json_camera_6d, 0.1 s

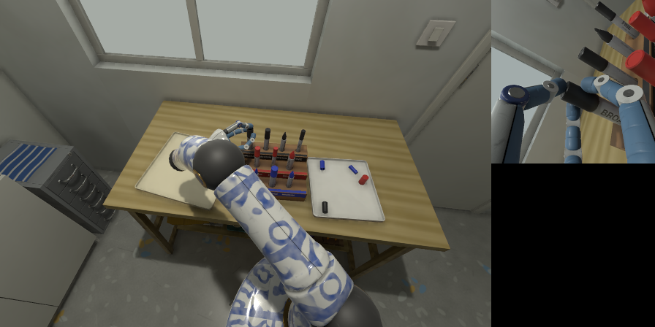R 13 -115 779, 86 -41 31, 2 62 78, 22, tips 0 -17 146, 17 9 147, -17 10 146. Base. Camera 752, 0 -61 -79
{"arm": {"position": [0.013, -0.115, 0.779], "rotation": [0.510, 0.667, -0.543, 0.016, 0.624, 0.781], "gripper": 0.022, "thumb": [0.000, -0.017, 0.146], "index": [0.017, 0.009, 0.147], "middle": [-0.017, 0.010, 0.146]}, "base": [0.000, 0.000, 0.000]}

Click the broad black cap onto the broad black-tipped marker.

{"arm": {"position": [0.013, -0.112, 0.783], "rotation": [0.510, 0.667, -0.543, 0.015, 0.624, 0.781], "gripper": 0.007, "thumb": [0.000, -0.012, 0.144], "index": [0.006, 0.005, 0.142], "middle": [-0.007, 0.006, 0.141]}, "base": [0.000, 0.000, 0.000]}
